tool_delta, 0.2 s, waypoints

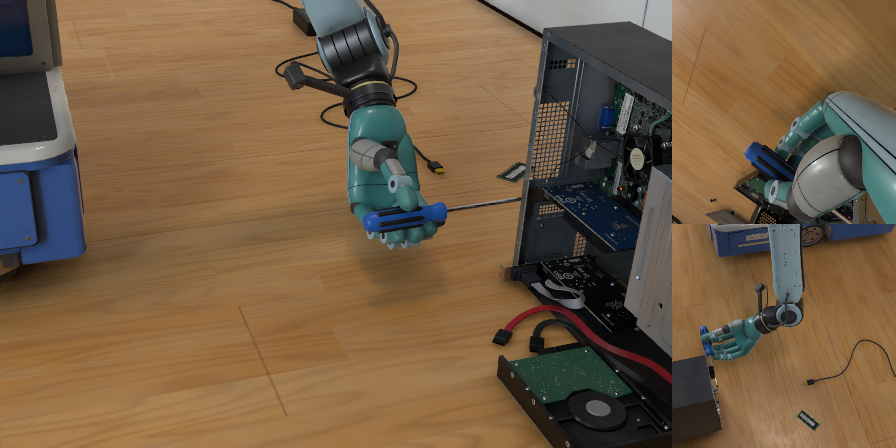R 88 481 919, 36 0 -93, -8 100 -3, 18, tips 18 39 148, 25 75 149, 4 74 149, -15 71 144, -33 71 130. Camera 573, 1 47 88, 100 -3 0

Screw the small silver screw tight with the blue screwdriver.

R499500502500500500485t500518494i499490497m501493497r500499500l500500500
